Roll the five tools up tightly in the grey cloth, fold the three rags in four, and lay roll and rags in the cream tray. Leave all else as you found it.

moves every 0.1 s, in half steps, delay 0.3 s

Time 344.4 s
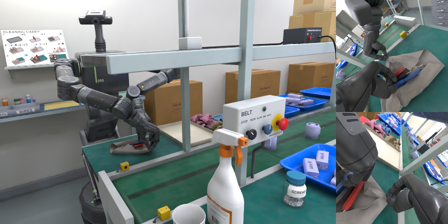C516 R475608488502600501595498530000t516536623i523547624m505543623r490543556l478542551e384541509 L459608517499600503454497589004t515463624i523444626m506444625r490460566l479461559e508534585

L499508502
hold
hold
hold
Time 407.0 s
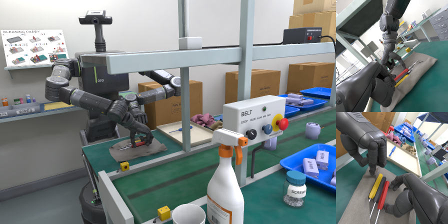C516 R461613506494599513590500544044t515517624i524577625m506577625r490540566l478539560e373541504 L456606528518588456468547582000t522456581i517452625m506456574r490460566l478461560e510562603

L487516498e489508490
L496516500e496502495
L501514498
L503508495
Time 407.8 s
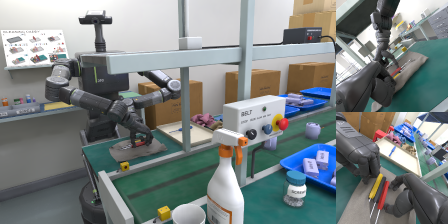C516 R461613506494599513590500544044t515517624i524577625m506577625r490540566l478539560e373541504 L452612526518588456468547582000t522456581i517453624m506456574r490460566l478461560e506565600

L508496488
Rt501499501 L509498487i499494502
Rt502499501 L509500487500500500500i499495502
L509502487i499495502
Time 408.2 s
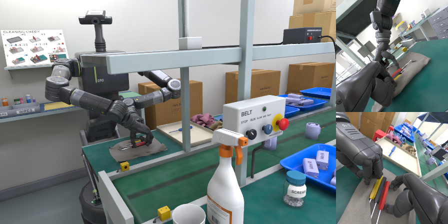C516 R461613506494599512590500544044t514517624i523577625m506577625r490540566l478539560e373541504 L453611523517588456468547582000t522456581i518458623m506456574r490460566l478461560e506564600

Rt503499500 L509502487i499495502
Ri501501501 L507500490i499495502
L505500494
Rt502499500 Li499495502
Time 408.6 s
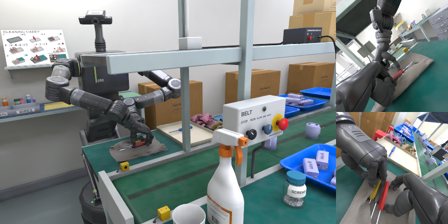C516 R461613506494599513590500544045t514517625i523576625m506577625r490540566l478539560e373541505 L455611521517588456468547582000t521456581i517453624m506456574r490460566l478461560e507563599

hold
Rt502499500
Rt500501500i500500499 Li499500500
Rt499501500 Li500502500
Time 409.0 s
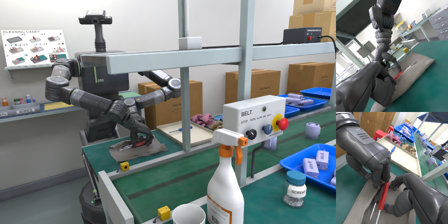C516 R461613506494599513590500544045t516516625i524577626m506577625r490540566l478539560e373541504 L455611519517588456468547582000t522456581i517449626m506456574r490460566l478461560e507563599

Li500503499
Li500504499
Li501505499
hold
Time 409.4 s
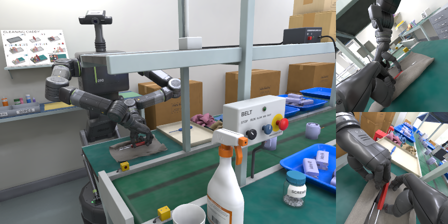C516 R461613506494599513590500544045t516517625i524577625m506577625r490540566l478539560e373541504 L455611519517588456468547582000t522456581i516448626m506456574r490460566l478461560e507563599

Li500502499
L500500500i500502499
L501500498i500503499
R500498500 L502500496e501494494
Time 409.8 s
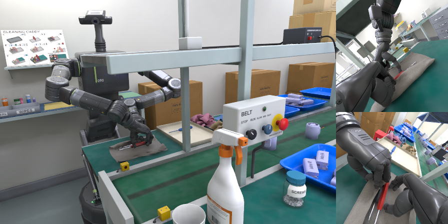C516 R461613506494599513590500544045t515517625i524577625m506577625r490540566l478539560e373541504 L455611519517588456468547582000t522456581i517451625m506456574r490460566l478461560e507563599

R501498498 L503500495i501504499
L501500494
R501498498 L502500492i500502499
R501498498 L502500492
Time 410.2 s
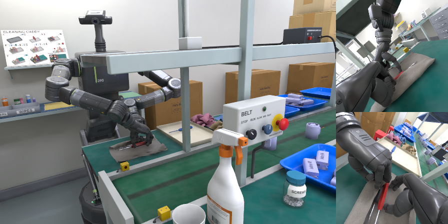C516 R461613506494599513590500544045t515517625i524577625m506577625r490540566l478539560e373541504 L456611519517588456468547582000t522456581i517452625m506456574r490460566l478461560e507562599

R501498498 L502500492
L503498495
R500498500 L503498495
Li499496501
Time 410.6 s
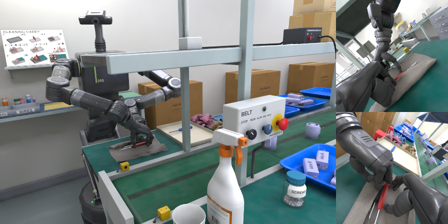C516 R462613505494599513590500544045t515517625i524577625m506577625r490540566l478539560e374542505 L457611517517588456468547582000t521456580i518455624m506456574r490460566l478461560e507562598

R500498500
Li499495501
Li499497501
hold
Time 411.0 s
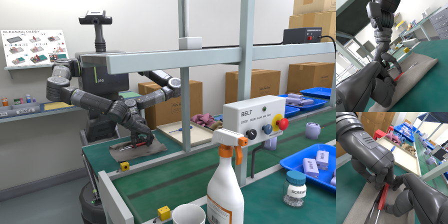C516 R462613505494599513590500544045t515517625i524577625m506577625r490540566l478539560e374542505 L457611516517588456468547582000t521457580i518455623m506456574r490460566l478461560e507562598

Li499497501
R497496501t500505500i500495500m500495500 L500498500i499497501
R498490499i500490500m500490500 L500492500i499496501
R500484496t500505500m500495500 L500484500
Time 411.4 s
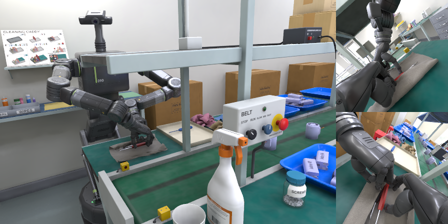C516 R462613505494599513590500544045t515517625i524577625m506577625r490540566l478539560e374542505 L457611516517588456468547582000t521456581i517454624m506456574r490460566l478461560e507562598

R504478493t500505500i500495500m500495500 L499476502i500498500
R502474492500504500500t500504500i500498500m500497500 L501472503500502500500i500499500
R499474493498510499500t500501500i499500500m500499500 L506472505504504500500
R494478495496518498500t501506499i499496500m500497499r500500499l501500499 L509476509508508502500e521468506
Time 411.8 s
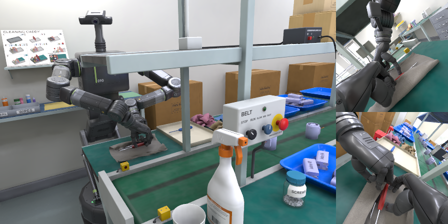C516 R462611504493599513590500544032t515522625i524568625m506570625r490540566l478539560e374541505 L457609516517588456469547582000t522456581i517453624m506456574r490460566l478461560e507561598

R490482497496524500500t500502500i500499500m500499500r500501500l501500500 L512478513511512501500i500498501
R487484498496528500500t500505499i500499500m500497499l500500499e472464488 L515480514513516502500
R489486499496530500500t500499500i500501500m500501500r500500501l500501500e476458490 L517480515514516503500
R488486496494532499500t500499500i500501500m500501500 L517480515514514503500
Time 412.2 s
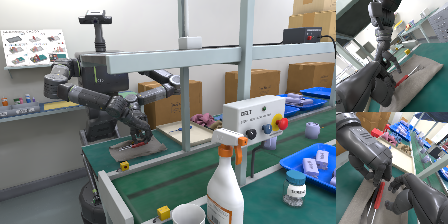C516 R462607503495599512593500536024t515527624i523566625m506567625r490540566l479539560e370537503 L458604517515590459472544585000t521456581i518454624m506456574r490460566l478461560e511555599

R488486496494530499500 L515480514514514503500
R488486496496530500500 L515480514514516503500
R489486499496532500500l500499500 L518480514515516501500
R487486498496532500500 L517482515515516501500
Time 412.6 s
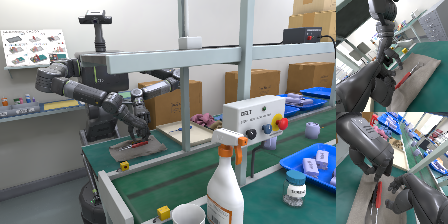C516 R460605502497600509599501516024t515527624i523566625m506567625r490540566l479540559e365528501 L462601520510594466480535592000t522456581i518452625m506456574r490460566l478461560e517548604

R487484498496530500500e504444505 L517482515514516503500
R487486498496530500500e498462504 L515482514514516503500
R489486499495532502500e495478502 L516482513513514502500
R487486498496532500500e489492499 L516482513513514500500
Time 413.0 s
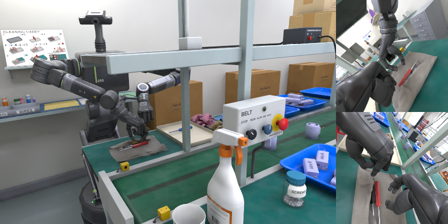C516 R458602501499600506600501494025t515527624i524567625m506567625r490540567l479539560e365517501 L465598523505597475490525596000t522456581i518452625m506456574r490460566l478461560e521540608

R487486498496532500500 L515482514515514501500
R488486496496528500500 L513482514514514503500
R492488498496522500500 L511486510510512503500
R496490500496516500500 L508490506506508501500
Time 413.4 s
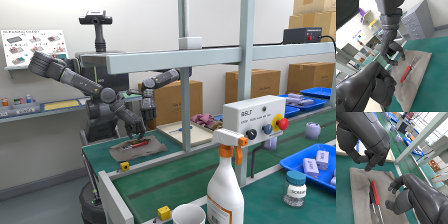C516 R456600500500600503596501473025t515527624i524567625m506567625r490540567l479539560e363514501 L468595526502599484500516599000t522456581i518452625m506456574r490460566l478461560e523532612

R497496501498508499500 L504494505
hold
hold
hold
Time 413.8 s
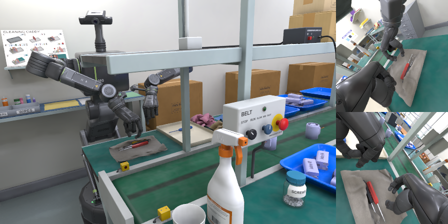C516 R454598499500600500592500460025t515527624i524567625m506567625r490540567l479539560e362514501 L470593528500600491507509599000t522456581i518452625m506456574r490460566l478461560e524528614

Lt499500501i499498500
Lt499501516i499485504m500500510
Lt497516537i499468505m499492530
Lt495544541i503452501m499464546l501500500
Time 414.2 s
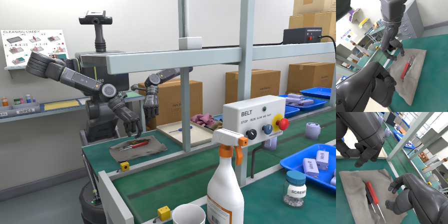C516 R454598499500600500591500460025t515527624i524567625m506567625r490540567l479539560e362514501 L470592528500600491507509599000t522456581i518452625m506456574r490460566l478461560e524528614

Lt495550527i506460498m500442539
Lt497539508i505475497m501448520
Lt499520498i504486497m502473504
Li502489497m501489500
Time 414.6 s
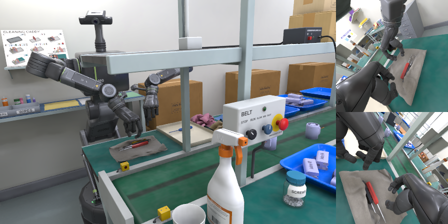C516 R454598499500600500592500460025t515527624i524567625m506567625r490540567l479539560e362514501 L470593528500600491507509599040t517482622i518417629m505437615r490460566l478461560e524528614

hold
Lt500497501i501500500m500502500
R500500504500506500500 L508496506500496500500t500491501i501508500m500510499
R501502507500512500500 L518496514502492501500t500489501i500511501m500511500e505492516
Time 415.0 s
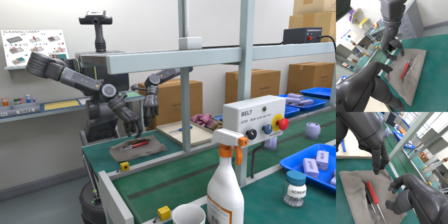C516 R454598499500600500592500460025t515527624i524567625m506567625r490540567l479539560e362514501 L470593528500600491507509599096t515511623i523396625m506396626r490460566l478461560e524528614

R505506512500520500500 L531494523502486501500t500488500i500511500m500511500e510490530
R509508513500526500500 L541492530503482499500t500490500i500511500m500512500
R511512514500530500500 L548492533503480499500t500489500i500511500m500512500
R511512514500532500500 L549492532503480499500t500487500i500511500m500512500
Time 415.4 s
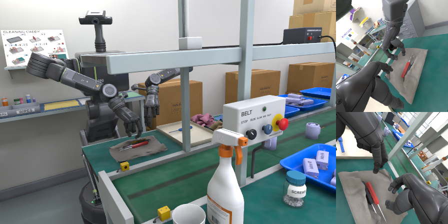C516 R455599500500600500589500455025t515527624i524567625m506567625r490540567l479539560e363516501 L473592530499600492503508600082t515502625i524405626m506405625r490460566l478461560e525527617

R509512513500532500500 L551494533504480500500t500488500i500511500m500512500
R508510515498530499500e535512507 L548494533504480500500t500490500i500512500m500512500
R508510515498530499500 L548494533503480499500t500491500i500505500m500506500
R510512516500530500500 L546494533503480499500t500498500i500505500m500504500
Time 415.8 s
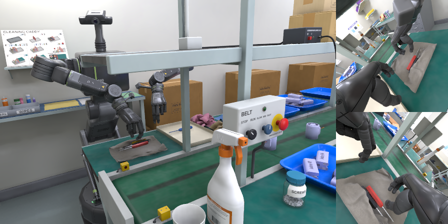C516 R457601503500600501578500437025t515527624i524567625m506567625r490540567l479539560e368520501 L482591536501600493490507599053t515488625i524419626m506420626r490460566l478461560e527527626

R507512513500526500500 L544494529502482501500t500497500e504488540
R504510509500520500500 L541496525502486501500t500499499i500503499m500503499e501492534
R500510504 L536500523503488499500t500492499i500505499m500505499r500500498l501499498e501496530
R499512502500504500500 L534504522503490499500t500499500i500501500m500501500r500500499l501500500
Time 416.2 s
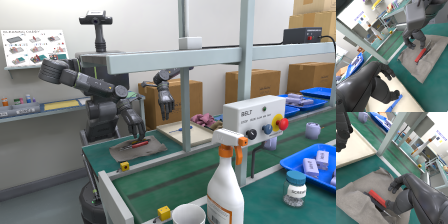C516 R459604505501600500563500422025t515527624i524567625m506567625r490540567l479539560e374523503 L492590543501600496476505597036t515479625i524428626m506429626r490460566l478461560e528526635

R498514499 L531504518502490501500t500496500i500502500m500501500l500500499
R497512501 L532504516502492501500t500502500i500498500m500497500r500500501l500500501
R497512501 L530504515502492501500m500498500
R497512501 L531504518501492498500
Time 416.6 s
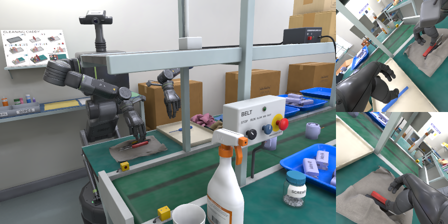C516 R460607506501600500557500418025t515527624i524567625m506567625r490540567l479539560e376525504 L500591547501600497468503595028t515475624i524431625m506432625r490460565l479461559e528525641

R500510500 L528504516501492498500
R500508500 L526504515500492500500
R498506499 L521504511500492500500
R498506499 L519506512500494500500
